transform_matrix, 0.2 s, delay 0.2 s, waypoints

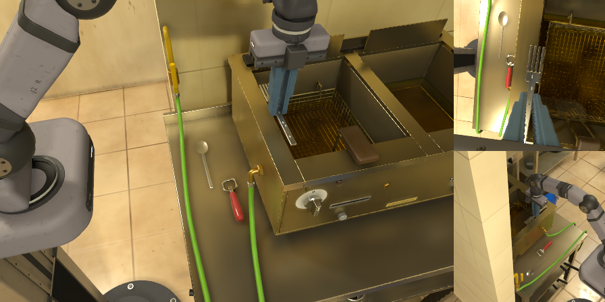R 552 53 308, -4 0 -100, 100 0 -4, 11. Camera 337 -435 774, 14 64 -75, 97 -23 -2
matrix: 0.005 0.999 -0.037 0.552 1.000 -0.005 0.002 0.053 0.002 -0.037 -0.999 0.308; gripper: 0.011

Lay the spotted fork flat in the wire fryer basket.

matrix: -0.006 1.000 -0.002 0.611 1.000 0.006 0.004 0.086 0.004 -0.002 -1.000 0.240; gripper: 0.000
